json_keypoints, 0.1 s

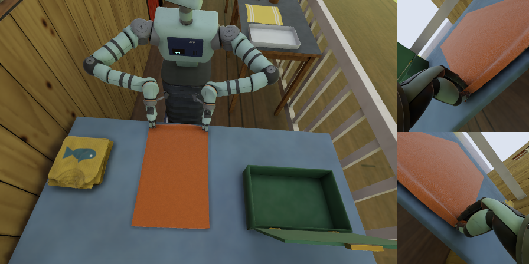R 499 -137 818, 0 0 -100, 100 0 0, 2, tips 14 36 102, 17 51 105, 4 51 104. L 498 130 817, 0 0 -100, -100 0 0, 1, tips 12 -36 102, 17 -49 104, 3 -50 104. Base. Camera 1082 77 1697, -53 2 -85, -4 100 5
{"right": {"points": [499.0, -137.5, 938.2, 487.8, -137.5, 818.2, 509.9, -137.5, 818.2], "thumb": [14.0, 36.1, 102.3], "index": [17.1, 50.5, 105.1], "middle": [4.0, 51.0, 104.4]}, "left": {"points": [497.5, 130.1, 937.3, 487.1, 129.8, 817.3, 508.1, 129.8, 817.3], "thumb": [12.5, -35.5, 102.3], "index": [17.1, -48.8, 104.4], "middle": [3.2, -49.5, 104.0]}, "base": [0.0, 0.0, 0.000]}

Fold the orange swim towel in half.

{"right": {"points": [498.3, -138.0, 952.5, 487.9, -138.0, 832.5, 507.9, -138.0, 832.4], "thumb": [14.7, 49.9, 96.2], "index": [16.7, 36.9, 99.8], "middle": [4.0, 45.0, 102.4]}, "left": {"points": [497.9, 129.5, 952.6, 487.4, 130.0, 832.7, 507.4, 130.1, 832.6], "thumb": [14.7, -50.2, 95.4], "index": [16.7, -36.8, 99.4], "middle": [3.5, -44.9, 102.0]}, "base": [0.1, 0.0, 0.000]}
